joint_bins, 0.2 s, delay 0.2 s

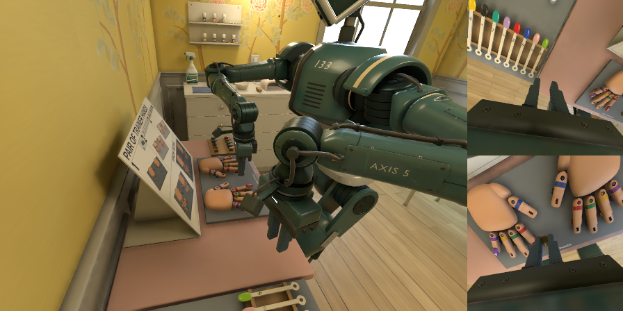R joints 82 12 -100 111 79 -83 111, 315 19 67, 0 -2 -100, -17 -99 2, 12. L joints 69 86 -72 125 88 -89 51, 335 365 143, 0 -1 -100, 22 -97 1, 21. Torso joints 391. Base. Camera 495 621 488, -21 -84 -50, -97 22 4

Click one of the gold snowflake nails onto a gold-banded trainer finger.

124 106 130 107 128 125 134 0 128 128 128 128 128 128 128 48 128 128 128 128
